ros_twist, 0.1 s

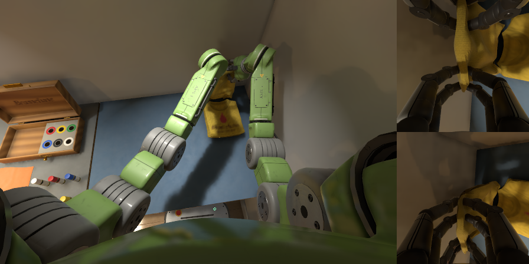R 690 -227 197, 60 13 -79, -79 -5 -61, 1, tips 19 -12 146, 18 5 143, -18 9 145, -18 -11 146. L 685 -117 197, 62 -7 -78, -79 -4 -62, 3, tips 18 11 145, 18 -9 145, -18 -7 144, -18 10 144. Base. Head -6 63. Camera 98 -8 785, 45 -4 -89, -10 -100 0

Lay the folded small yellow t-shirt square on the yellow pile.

right_twist: {linear: {x: -0.030, y: -0.004, z: -0.020}, angular: {x: 0.04, y: 0.06, z: 0.00}}
right_gripper: {position: 0.000}
right_thumb: {thumb_x: 0.000, thumb_y: 0.000, thumb_z: 0.000}
right_index: {index_x: 0.000, index_y: 0.000, index_z: 0.000}
right_middle: {middle_x: 0.000, middle_y: 0.000, middle_z: 0.000}
right_ring: {ring_x: 0.000, ring_y: 0.000, ring_z: 0.000}
left_twist: {linear: {x: -0.028, y: 0.000, z: -0.023}, angular: {x: 0.00, y: 0.00, z: 0.00}}
left_gripper: {position: 0.000}
left_thumb: {thumb_x: 0.000, thumb_y: 0.000, thumb_z: 0.000}
left_index: {index_x: 0.000, index_y: 0.000, index_z: 0.000}
left_middle: {middle_x: 0.000, middle_y: 0.000, middle_z: 0.000}
left_ring: {ring_x: 0.000, ring_y: 0.000, ring_z: 0.000}
cmd_vel: {linear: {x: 0.000, y: 0.000}, angular: {z: 0.00}}
head: {pan: 0.00, tilt: 0.00}
